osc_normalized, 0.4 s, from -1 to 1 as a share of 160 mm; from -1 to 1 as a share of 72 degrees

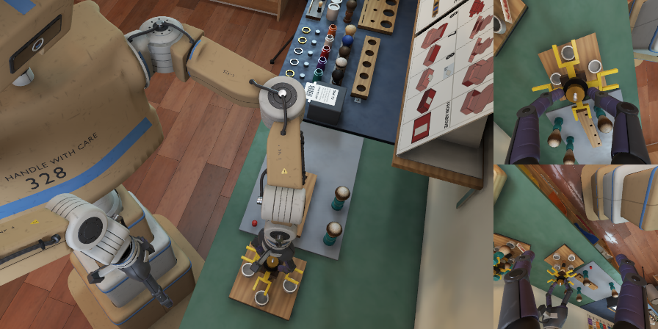R 325 1 273, 6 21 -98, -97 25 0, 126, tips 0 -74 146, 0 74 147. L 450 242 154, -1 0 -100, -98 -20 1, 36, tips 0 27 146, 0 -26 146. Base. Camera 661 -63 1151, -39 38 -84, 66 75 2

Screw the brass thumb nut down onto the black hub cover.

[0.000, 0.000, 0.000, 0.000, 0.000, 0.000, -1.00, 0.000, 0.000, 0.000, 0.000, 0.000, 0.000, 0.003, 0.002, 0.000, 0.001, -0.005, 0.024, 0.45, 0.000, -0.013, 0.000, 0.000, 0.010, 0.000, 0.000, 0.000, 0.000]
